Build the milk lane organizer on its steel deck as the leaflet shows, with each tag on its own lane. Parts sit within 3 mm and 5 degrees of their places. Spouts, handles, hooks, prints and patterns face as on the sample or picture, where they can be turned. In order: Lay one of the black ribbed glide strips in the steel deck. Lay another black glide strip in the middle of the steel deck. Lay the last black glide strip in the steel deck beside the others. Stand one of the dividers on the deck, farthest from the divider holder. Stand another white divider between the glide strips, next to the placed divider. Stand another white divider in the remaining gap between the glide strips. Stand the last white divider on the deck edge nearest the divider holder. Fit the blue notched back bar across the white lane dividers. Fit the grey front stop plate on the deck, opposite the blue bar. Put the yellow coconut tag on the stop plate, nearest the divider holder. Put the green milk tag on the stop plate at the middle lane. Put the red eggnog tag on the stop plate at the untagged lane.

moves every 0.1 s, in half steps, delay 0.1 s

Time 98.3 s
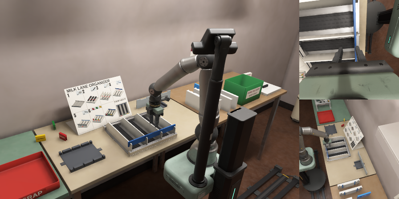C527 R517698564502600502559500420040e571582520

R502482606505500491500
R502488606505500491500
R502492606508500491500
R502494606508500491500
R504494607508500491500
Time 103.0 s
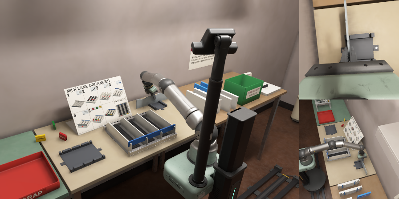C527 R521717688535590527561500421005e534648590

R500446497
R498438476
R498448441
R490466411
R478484403499500501500
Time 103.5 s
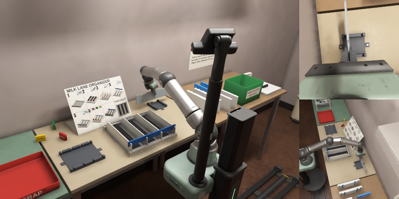C527 R520705679534590528562501421005e534635583

R466498405
R453500410497502500500
R440500414
R434500419499502501500
R431500422
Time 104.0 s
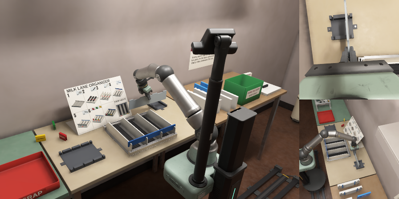C527 R508704654534590526561500421005e528619565

R431500425499502501500
R429500423
R428500425499500501500
R428500425499500501500
R431502425e482500469
